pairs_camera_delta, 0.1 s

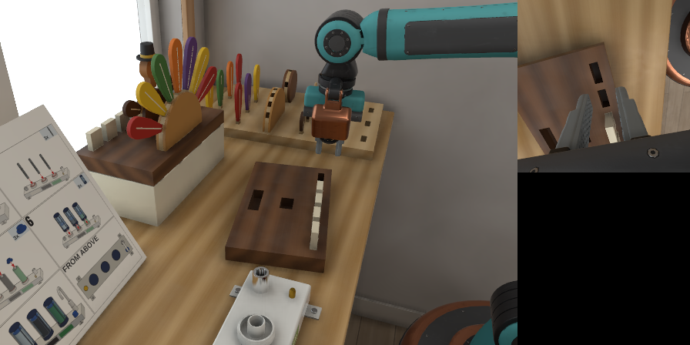R 142 -50 960, -3 86 51, 98 12 -16, 28. Base. Camera 554, 3 -86 -51

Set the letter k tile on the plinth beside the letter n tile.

position x=+18 y=-35 z=+67 rotation rx=+0.4 ry=+1.4 rz=+0.6
